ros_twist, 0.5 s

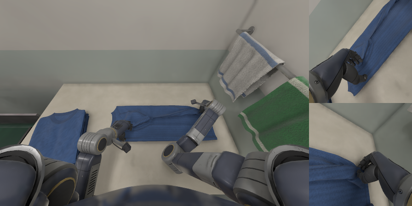R 487 -331 822, 0 0 -100, 91 -41 0, 3, tips 17 43 119, 21 60 124, 4 64 124, -13 64 122, -27 66 109. L 299 153 890, 0 0 -100, -94 33 0, 45, tips 15 -17 124, 21 -77 125, 4 -77 125, -13 -77 121, -28 -79 109. Base. Head 0 54. Camera 105 0 1455, 58 0 -81, 0 -100 0

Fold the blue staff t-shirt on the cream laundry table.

right_twist: {linear: {x: -0.003, y: 0.002, z: 0.000}, angular: {x: 0.00, y: 0.00, z: 0.00}}
right_gripper: {position: 0.007}
right_thumb: {thumb_x: -0.002, thumb_y: -0.012, thumb_z: 0.005}
right_index: {index_x: 0.000, index_y: 0.003, index_z: 0.001}
right_middle: {middle_x: 0.000, middle_y: 0.000, middle_z: 0.002}
right_ring: {ring_x: 0.000, ring_y: -0.009, ring_z: -0.002}
right_little: {little_x: 0.000, little_y: -0.008, little_z: 0.000}
left_twist: {linear: {x: 0.000, y: 0.000, z: 0.000}, angular: {x: 0.00, y: 0.00, z: 0.00}}
left_gripper: {position: 0.045}
left_thumb: {thumb_x: 0.000, thumb_y: 0.000, thumb_z: 0.000}
left_index: {index_x: 0.000, index_y: 0.000, index_z: 0.000}
left_middle: {middle_x: 0.000, middle_y: 0.000, middle_z: 0.000}
left_ring: {ring_x: 0.000, ring_y: 0.000, ring_z: 0.000}
left_little: {little_x: 0.000, little_y: 0.000, little_z: 0.000}
cmd_vel: {linear: {x: 0.000, y: 0.000}, angular: {z: 0.000}}
head: {pan: 0.00, tilt: 0.00}
